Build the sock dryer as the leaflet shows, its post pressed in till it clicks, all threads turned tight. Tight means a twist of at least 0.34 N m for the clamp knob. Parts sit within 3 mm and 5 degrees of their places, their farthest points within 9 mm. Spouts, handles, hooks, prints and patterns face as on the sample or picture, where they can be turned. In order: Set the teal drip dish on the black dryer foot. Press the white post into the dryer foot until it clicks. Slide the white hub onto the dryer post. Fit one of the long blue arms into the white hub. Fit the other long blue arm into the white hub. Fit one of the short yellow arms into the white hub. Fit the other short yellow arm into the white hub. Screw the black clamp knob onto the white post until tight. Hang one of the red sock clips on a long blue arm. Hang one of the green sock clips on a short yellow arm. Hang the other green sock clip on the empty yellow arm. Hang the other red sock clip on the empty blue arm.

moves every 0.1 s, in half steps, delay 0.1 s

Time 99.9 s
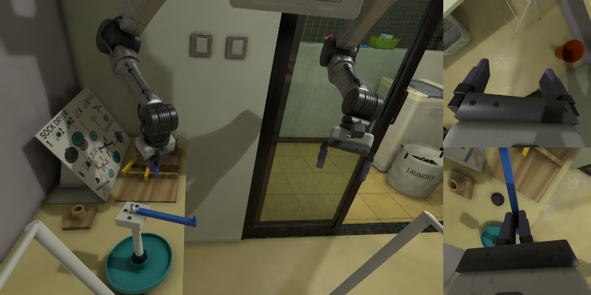C532 R457615400477595522572501569010e425540453 L585596379480587455419511558094e605540480

R491458418501464501500
R491462415501464501500
R488464416501462501500
R485468413500462500500
R483472412501464501500
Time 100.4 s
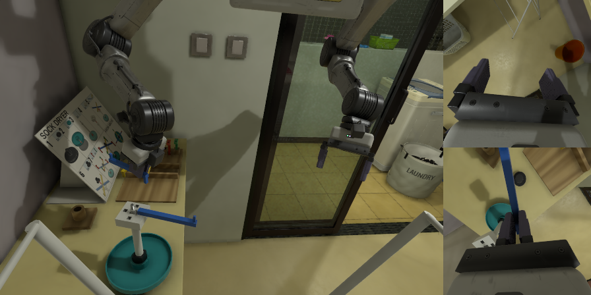C532 R455604377470594514544501590010e423539437 L585596379480587455419511558094e605540480

R483476412501464501500
R483480414500466503500
R484488426499476501500
R487498440500486500500
R493510464500494500500
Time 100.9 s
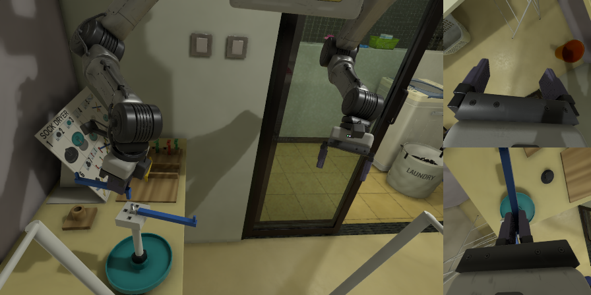C532 R450599355466594506518500598010e424537421 L585596379480587455419511558094e605540480

R496516483
R500512494
hold
R500500500500498500500
hold
